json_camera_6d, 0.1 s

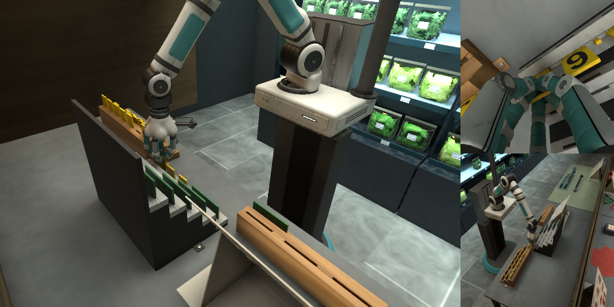R -219 7 973, -5 83 56, -75 34 -57, 14, tips 0 -11 146, 10 -3 147, 9 14 147, -8 15 147, -8 -2 150. Base. Camera 627, 3 -84 -55
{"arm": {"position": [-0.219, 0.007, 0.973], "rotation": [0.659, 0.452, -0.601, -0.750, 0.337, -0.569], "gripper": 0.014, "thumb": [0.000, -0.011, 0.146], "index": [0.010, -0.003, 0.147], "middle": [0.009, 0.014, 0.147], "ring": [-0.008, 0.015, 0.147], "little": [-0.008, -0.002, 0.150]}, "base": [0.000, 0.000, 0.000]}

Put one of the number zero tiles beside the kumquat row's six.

{"arm": {"position": [-0.221, 0.014, 0.976], "rotation": [0.658, 0.452, -0.602, -0.748, 0.310, -0.586], "gripper": 0.000, "thumb": [0.000, -0.007, 0.144], "index": [0.006, 0.000, 0.144], "middle": [0.007, 0.009, 0.144], "ring": [-0.007, 0.009, 0.145], "little": [-0.002, 0.004, 0.147]}, "base": [0.000, 0.000, 0.000]}
